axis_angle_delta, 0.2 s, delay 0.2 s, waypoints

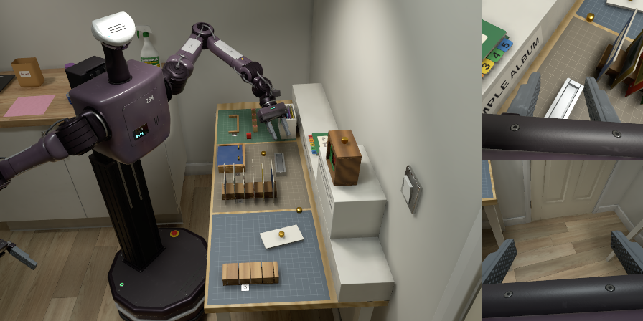R 288 -619 1080, 87 15 -46, 30 -92 25, 110. L 447 388 959, 65 -38 -66, -51 -86 0, 50. Base. Camera 1110 -780 1879, -47 63 -61, 82 56 -5

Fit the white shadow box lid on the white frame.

right position: 0.0 0.1 0.0
left position: 6.9 -12.3 -0.2; rotation: -0.02 -0.07 1.00 13.0
base: 0.0 0.0 0.0
